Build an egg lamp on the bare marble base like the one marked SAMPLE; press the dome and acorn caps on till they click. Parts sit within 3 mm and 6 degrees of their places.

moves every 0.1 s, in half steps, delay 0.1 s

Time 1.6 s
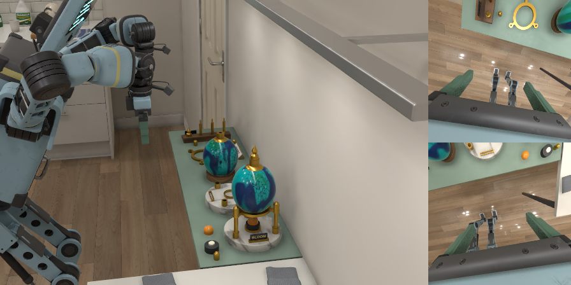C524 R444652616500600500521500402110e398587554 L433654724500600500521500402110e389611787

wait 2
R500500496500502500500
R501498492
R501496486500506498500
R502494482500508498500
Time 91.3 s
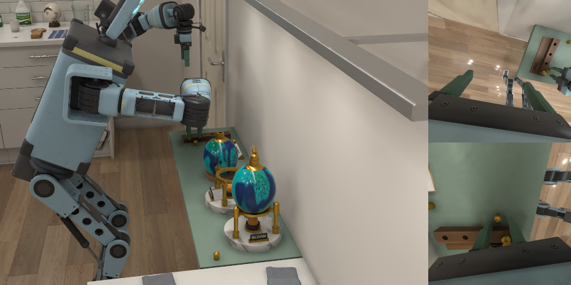C524 R475711744499600500410500457034e480652667 L464653819500600500518500402110e403619862

hold
R506514501
R508526501e500506504
R506534501498500500500
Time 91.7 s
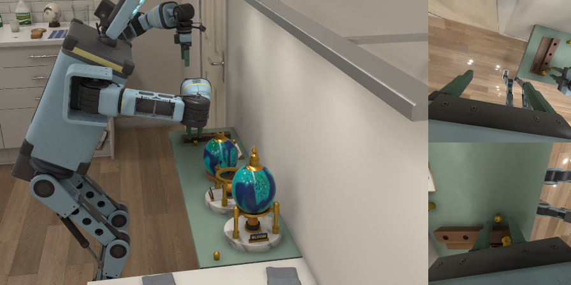C524 R476713744499600501410500457034e480653667 L463654819500600500518500402110e403620862

R502532500
R500520500
hold
hold
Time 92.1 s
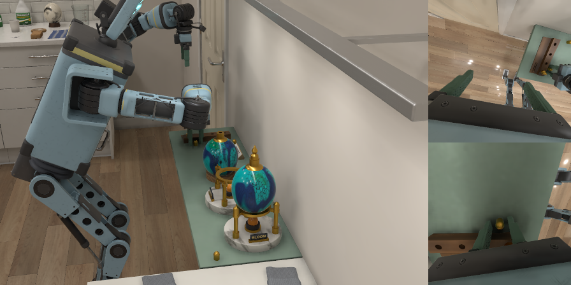C524 R476718744500600500410500457034e480655668 L463653819500600500518500402110e403620862

R500500500500500500466
hold
hold
hold
hold
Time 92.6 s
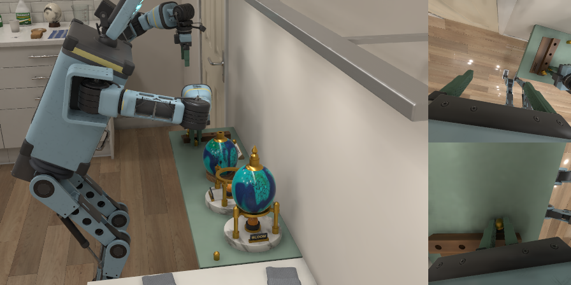C524 R476718744500600500410500457016e480655668 L464654819500600500518500402110e403620862

hold
R499478492
R500454476500498500500
R501446444500492500500
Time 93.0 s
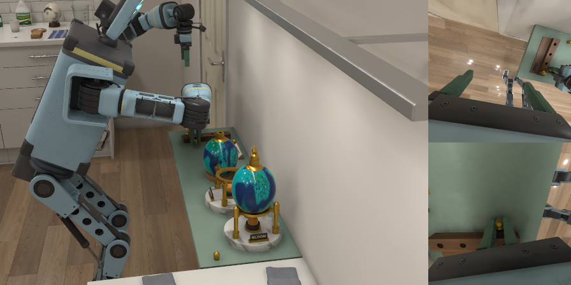C524 R476713742500600500410500457016e480653665 L464654819500600500518500402110e403620862

R500450416500482500500e504464416
R500456400500476500500
R500464394500472502500
R499470391500468502500
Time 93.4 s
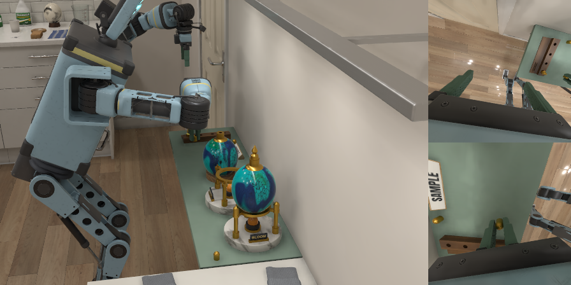C524 R476704722500600501418500443016e480647645 L464654819500600500518500402110e403620862

R499470391498466502500
R499470389498466500500e462472396
R499470391500466500500
R499470391500464502500
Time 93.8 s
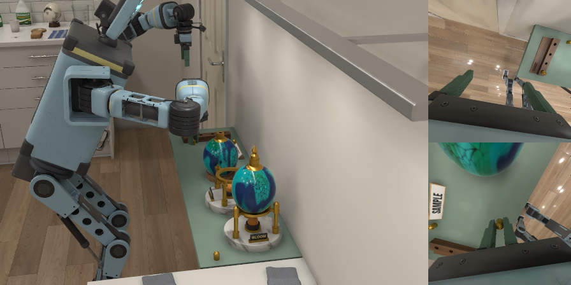C524 R476696696500600501438501422016e472642621 L464654819500600500518500402110e403620862

R501472392498462502500
R504472394498462500500
R506472392498462500500
R517476391500462502500
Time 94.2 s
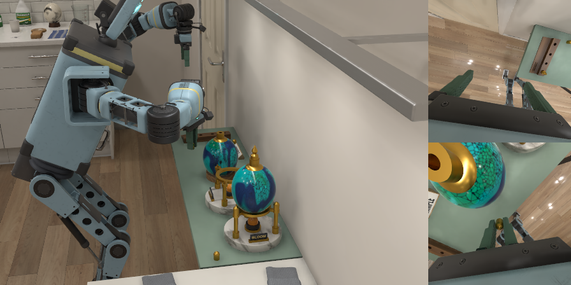C524 R477691675500600500459500409016e456639601 L464654819500600500518500402110e403620862

R526480394500462502500
R538484395500464500500e430488451
R546488398498464500500e440488460
R552490401498466500500
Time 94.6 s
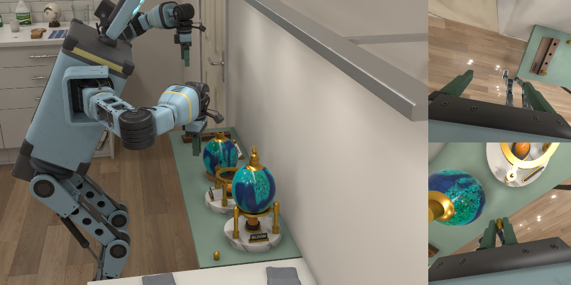C524 R484687653500600500484500401016e441637590 L463653819500600500518500402110e403619862

R554490403498466500500
R554490403500468500500
R554492403500470500500
R554496403498474500500
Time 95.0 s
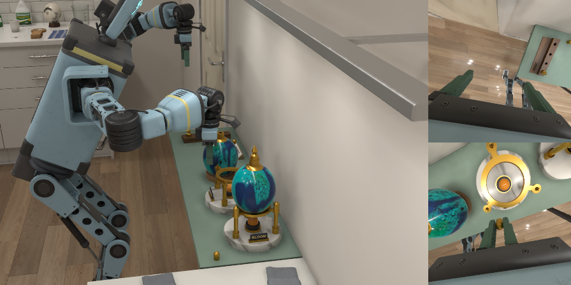C524 R497685629499600500510501400016e435637586 L463654819500600500518500402110e403619862

R553502407498478500500
R544510424
R531516445498494498500
R515512473498498498500
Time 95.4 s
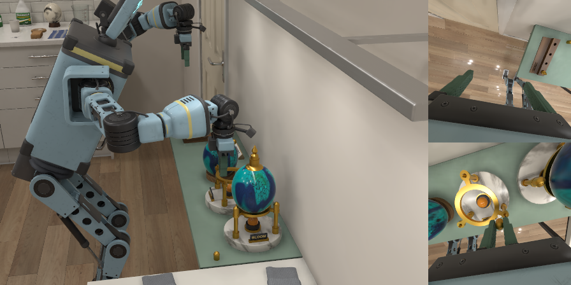C524 R505687615500600500518500402016e434637586 L464654819500600500518500402110e403619862

R505506492
hold
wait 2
R500504500
R498508502502500500500
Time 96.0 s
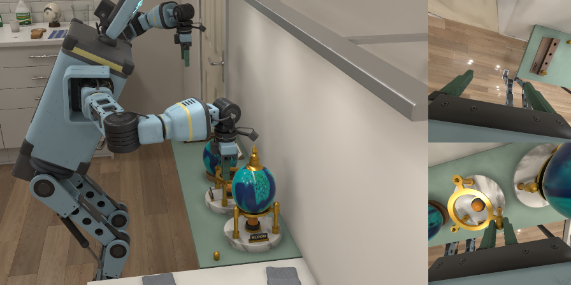C524 R506688614500600499518499402016e434637586 L464654819500600500518500402110e403619862

R498510502
R500510500
R500510500
R500510500
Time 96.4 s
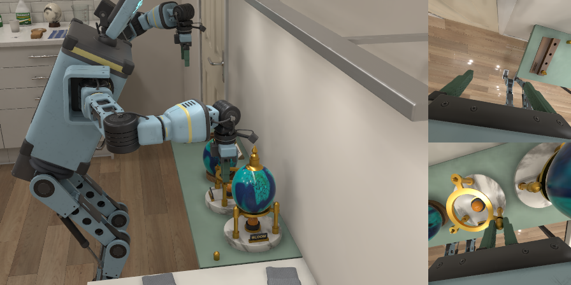C524 R506690614500600500518500402016e434638586 L463654819500600500518500402110e403619862

R500510500
R500510500
R500510500
R500514500
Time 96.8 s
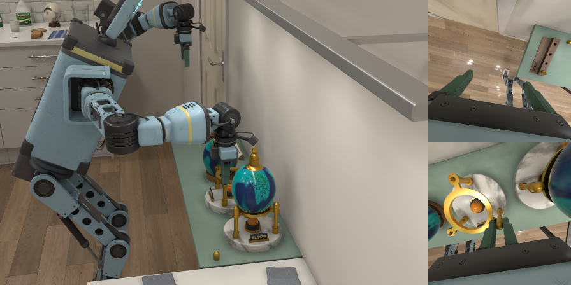C524 R506691615500600500518500402016e434638586 L463653819500600500518500402110e403619862

R500518498
R500522498
hold
hold
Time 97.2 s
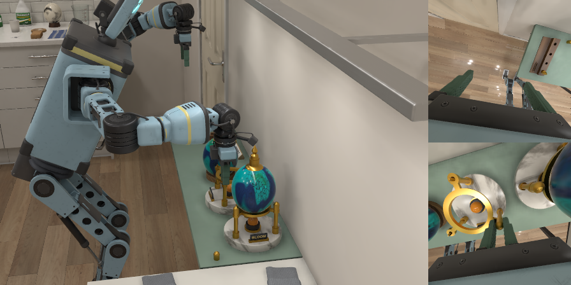C524 R506692614501600500518500402016e434638586 L463654819500600500518500402110e403619862

hold
R500512500
R500506500500500502516
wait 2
R500498500
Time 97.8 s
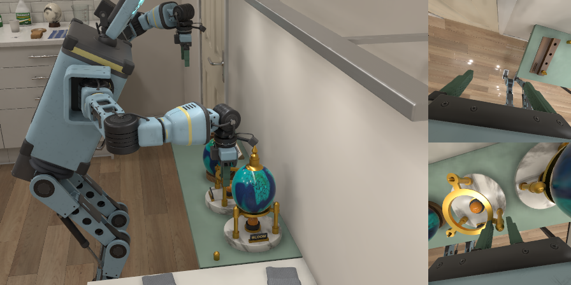C524 R506693614500600500518500402032e434638586 L464654819500600500518500402110e403619862

hold
hold
hold
R500474500
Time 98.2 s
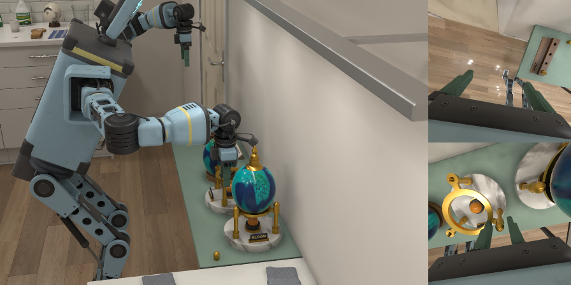C524 R506692614500600500518500402032e434638586 L464653819500600500518500402110e403619862

R502448504
R507434531e519482508
R514438562500500498500
R520454586500500496500
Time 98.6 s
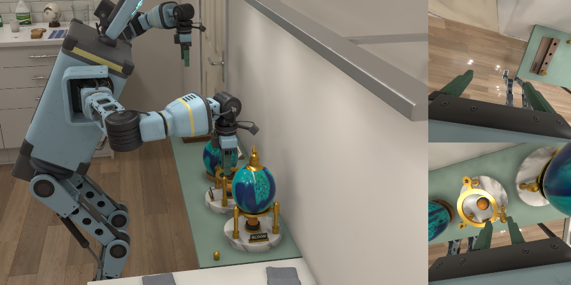C524 R507680621501600500518500402032e438635588 L463654819500600500518500402110e403620862

R523476599500500496500
R524488605501500494500
R524492607501500494500
R524492607503500494500e558492546
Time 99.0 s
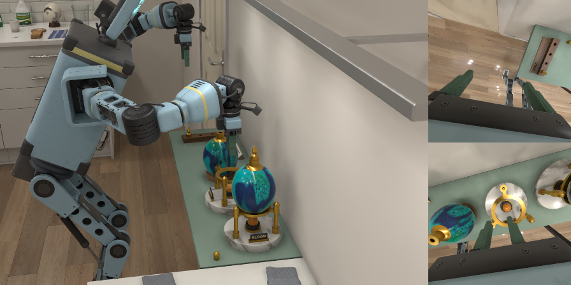C524 R512676643504600501518500402032e450635596 L464653819500600500518500402110e403619862

R524492607503500494500e554488547
R524494605501500492500e555490554
R522498607501500492500e555496558
R520504606503500492500e552500561
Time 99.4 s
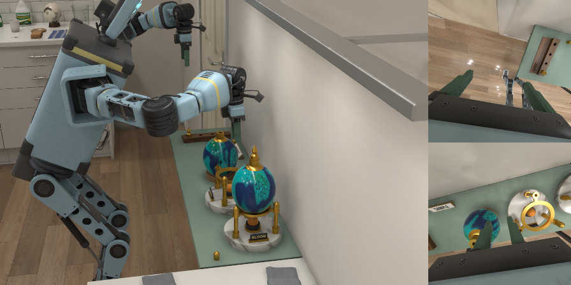C524 R517675665509600501517500402032e462633607 L463654819500600500518500402110e403620862

R518506608503498492500e548502563
R514516606503498492500e544502565
R506528603501500494500e542508568
R502532601501500492500e536510566
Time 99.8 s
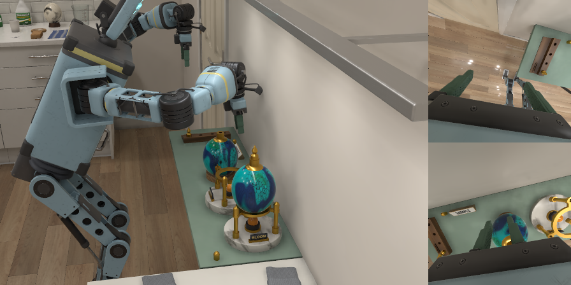C524 R519679691515599502518500402032e472633622 L464653819500600500518500402110e403620862

R496540600503500492500e532514565
R494544598503500492500
R492546598501500494500
R491546596501500494500
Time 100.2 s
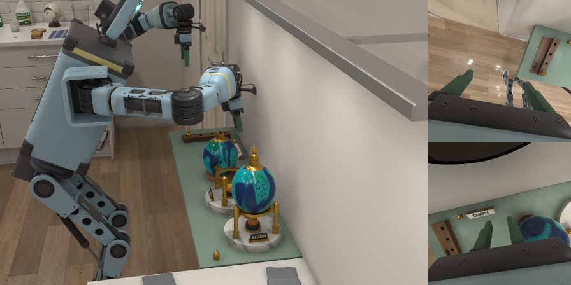C524 R518687710519598503518500402032e478637637 L463654819500600500518500402110e403620862

R491546598503500492500
R491548596e514520580
R491550594503500494500e510520581
R491552594e504526581
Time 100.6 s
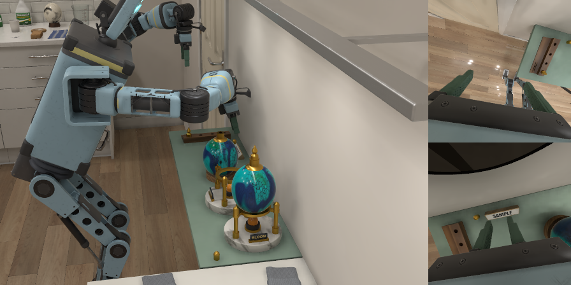C524 R516699733524597504518500402032e481642654 L464653819500600500518500402110e403619862

R489556587500500496500e500530582
R491552567
R494542544
R498522520
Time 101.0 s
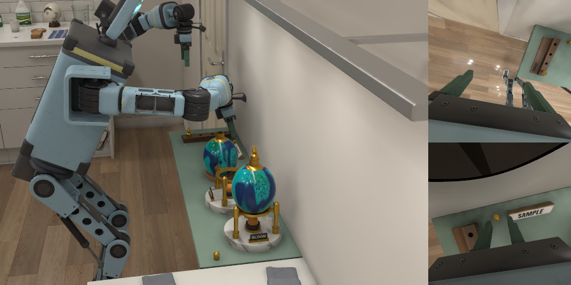C524 R515709745525597504517500402032e481648669 L463654819500600500518500402110e403620862

hold
hold
R500500498
hold
hold
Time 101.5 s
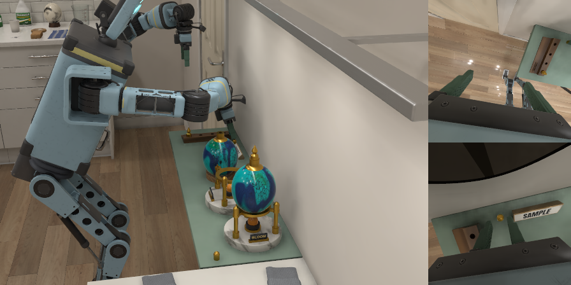C524 R515709746525597505518500402032e481649669 L464654819500600500518500402110e403620862

hold
R500500498
hold
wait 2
R506516501
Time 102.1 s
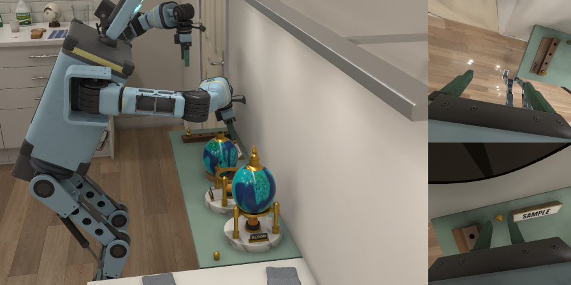C524 R515709745525597505518500402032e481649669 L463654819500600500518500402110e403620862

R510530501
R508538501
R504534500
R500522500
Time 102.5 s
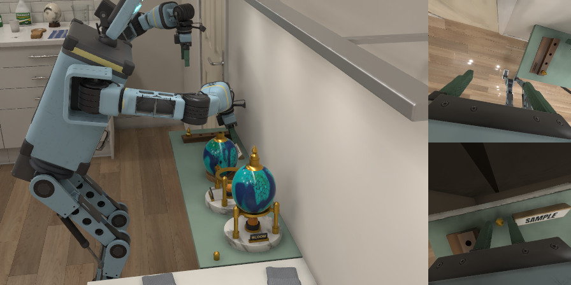C524 R516717745524597504517500402032e480653670 L464654819500600500518500402110e403620862

hold
R500500500
R500500500500498500468
hold
hold
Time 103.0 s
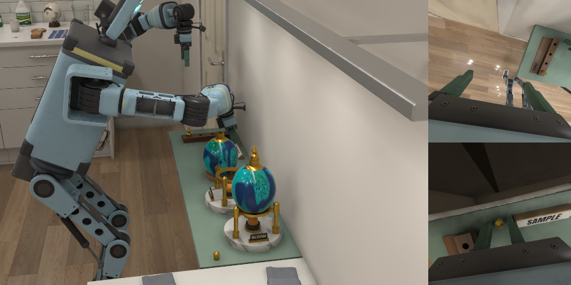C524 R516717746525597505518500402032e480653670 L464654819500600500518500402110e403620862

hold
hold
hold
hold
hold
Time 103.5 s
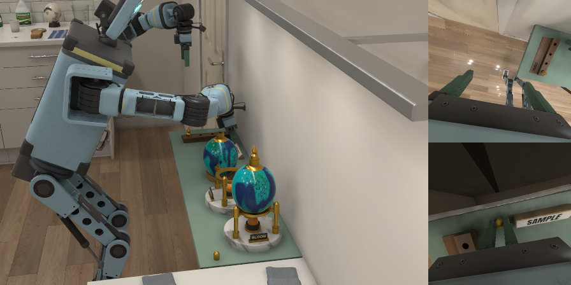C524 R516717746525597505518500402016e480653670 L464654819500600500518500402110e403620862

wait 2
R498478502
R494456499
R496436476e509460471
R499432446
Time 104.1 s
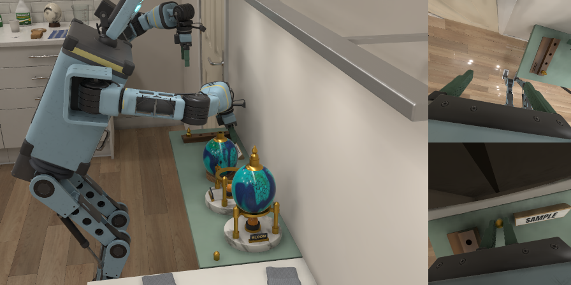C524 R515711745525597505519500402016e481649667 L464654819500600500518500402110e403620862

R508442420
R513458405
R518468399
R518468397e487478408
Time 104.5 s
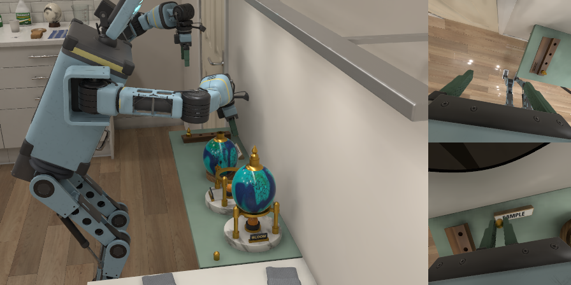C524 R517700728525597505518500402016e481644649 L464654819500600500518500402110e403620862

R518470399e482476414
R520470399e478482419
R520472399e473486423
R520472397e469486425
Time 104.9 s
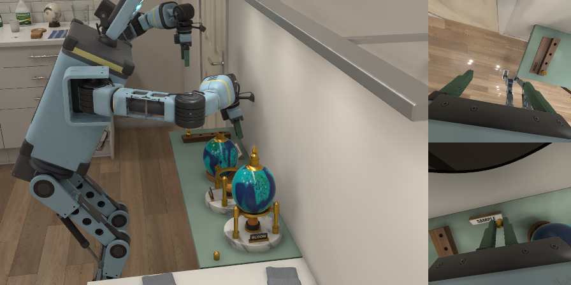C524 R521693706525597505519500402016e476639631 L463653819500600500518500402110e403620862

R518474399e465488426
R518474397e463490430
R514480397e460492434
R510484394e456494435
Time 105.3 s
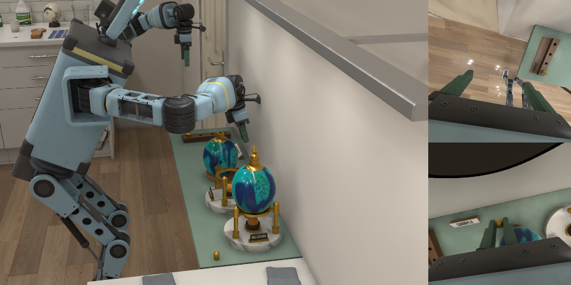C524 R526687681525597505519500402016e468637615 L463654819500600500518500402110e403620862

R508488394e454496439
R506490394e455498445
R504492394e451498447
R503492392500502502500
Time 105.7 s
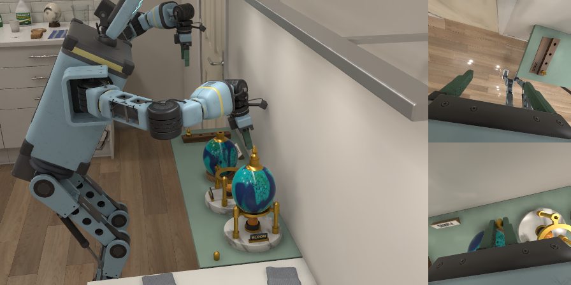C524 R527685661525597505519500402016e458637603 L463654819500600500518500402110e403620862

R502492394
R500506398
R502510418
R501516444
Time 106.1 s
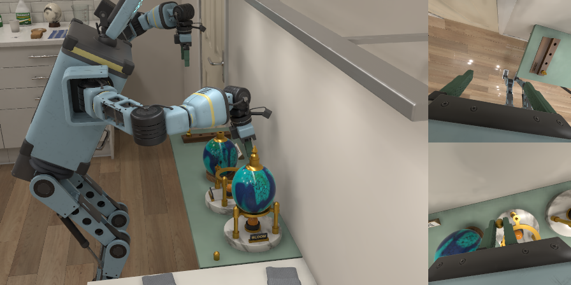C524 R527685639524597505518501402016e448637595 L463654819500600500518500402110e403619862

R501514472
hold
hold
hold
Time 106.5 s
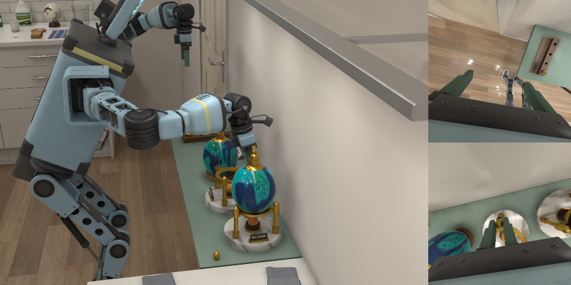C524 R528687633525597505518500402016e447638593 L463654819500600500518500402110e403619862

hold
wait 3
R500502502
R500506500
R500510500
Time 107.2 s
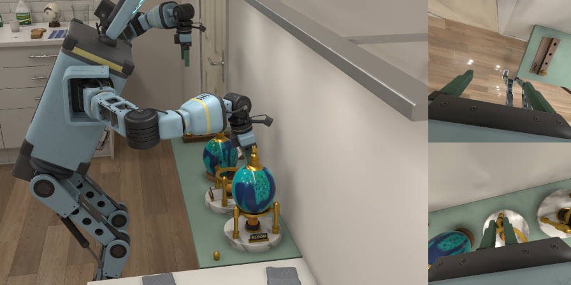C524 R528687634525597505518500402016e447638594 L463654819500600500518500402110e403619862

R500510500
R500510500
R500510500
R500512500
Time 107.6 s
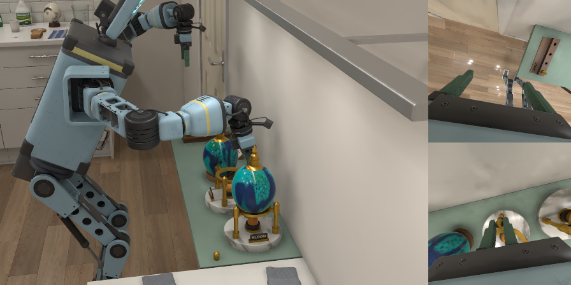C524 R528690634525597505518500402016e447639594 L463654819500600500518500402110e403619862

R500510500
R500510500
R500510500
R500514500
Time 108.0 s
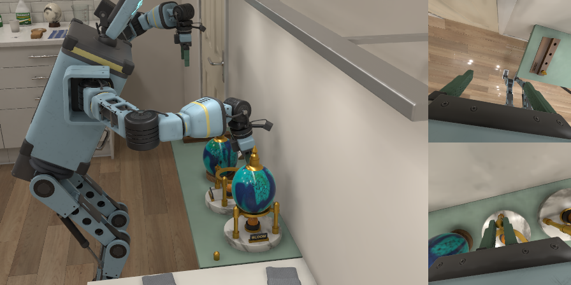C524 R528691634525597505518500402016e447639594 L463653819500600500518500402110e403619862

R500518498
R498520498
hold
hold
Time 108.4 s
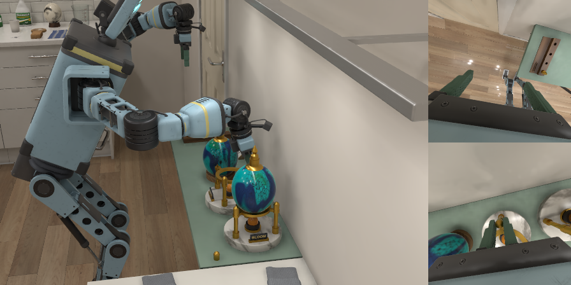C524 R528691634526596505518500402016e447639593 L463654819500600500518500402110e403619862

R500520498
hold
R500516498
R498508498
R500506498500500502510
R500506500500500502509
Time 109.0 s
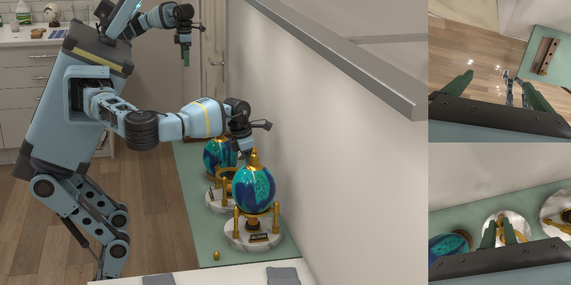C524 R528691634525597505518500402023e447639593 L463654819500600500518500402110e403620862

R500502500
hold
R500492500
R500482500
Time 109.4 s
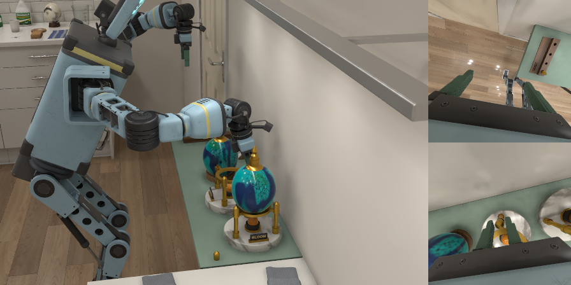C524 R528691634524597505518500402025e447639594 L463653819500600500518500402110e403619862

R500476500
R500474500e500486500
R500478500
hold
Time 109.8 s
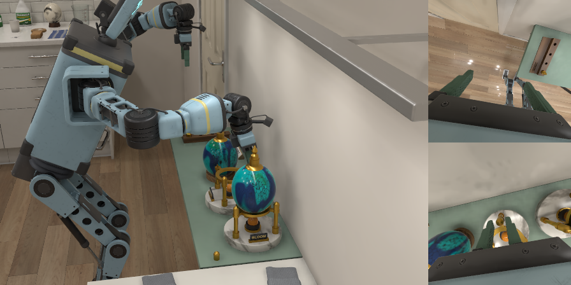C524 R528686634525597505518500402025e447637594 L463653819500600500518500402110e403619862

hold
R502500500500500500475
R500500500
hold
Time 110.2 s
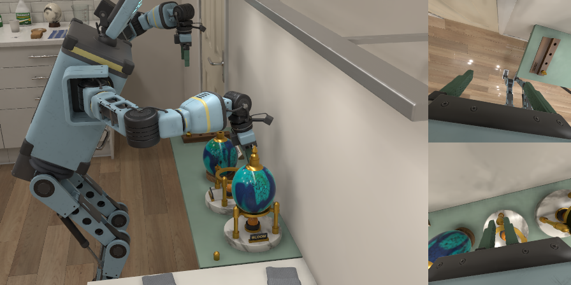C524 R528686634524597505518500402004e447637594 L464654819500600500518500402110e403619862

hold
R500502500
R500508500
R500516500
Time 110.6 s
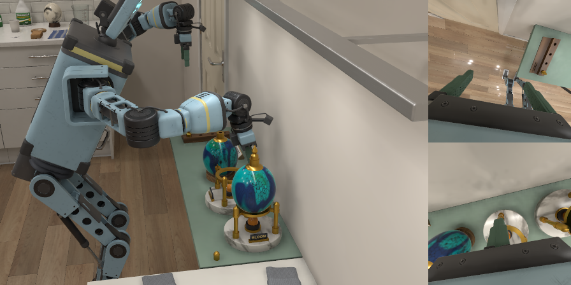C524 R528686634525597505518500402000e447637594 L463653819500600500518500402110e403619862

R500524500
R500532498
R500540498
R500544498
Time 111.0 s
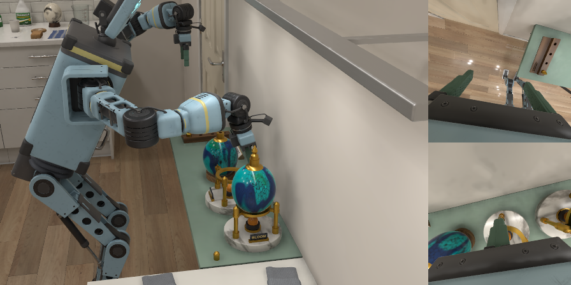C524 R528686634527596505518500402000e447638593 L463653819500600500518500402110e403619862

R498546498
R498544498
R498532496
R498516496
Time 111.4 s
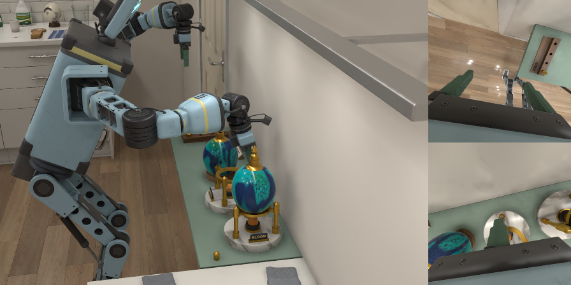C524 R528686634527596505518500402000e447638593 L463654819500600500518500402110e403619862

R500504498
R500494500
R500492500
hold
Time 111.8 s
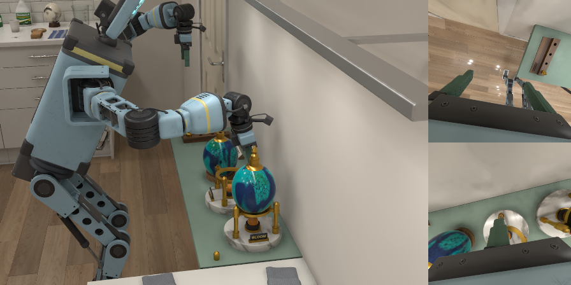C524 R528685634524597505518500402000e447637594 L464653819500600500518500402110e403619862

R500498500
hold
R500496498
R495480493
R484464482500500500510
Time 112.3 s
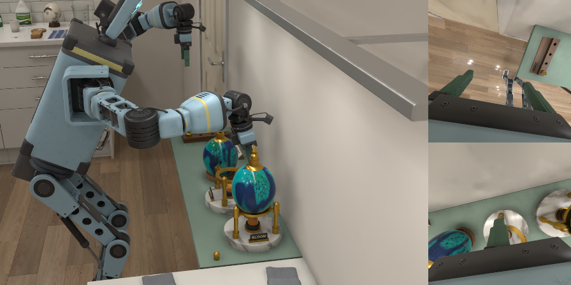C524 R528684633524597505518500402000e447637593 L464653819500600500518500402110e403619862

R462468454500500504508
R443484428499500506509
R432500415499500508500
R430510415499500510506
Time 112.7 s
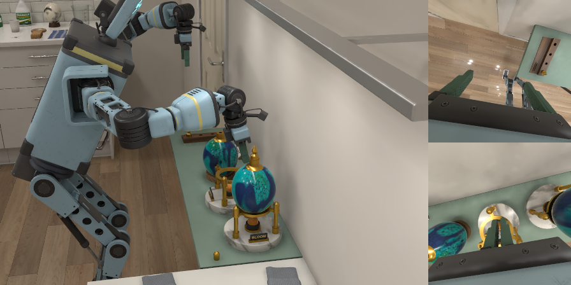C524 R517679620521598504518500402012e435636587 L463653819500600500518500402110e403619862

R430514413497500510500
R432516413497500510507
R434520411499500510500
R438522410499500510506
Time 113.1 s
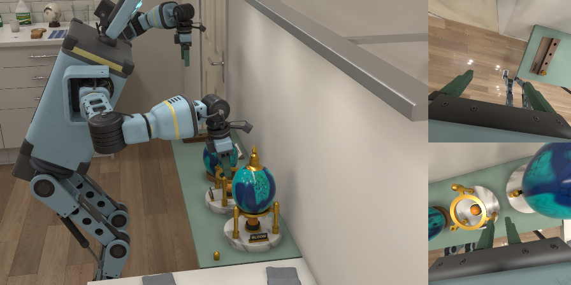C524 R502683601514599503518500402025e420636581 L463653819500600500518500402110e403619862

R449528407499500510500e453504487
R461534404497500510503e469506491
R477540403497500510500e490506497
R491544405497500510500
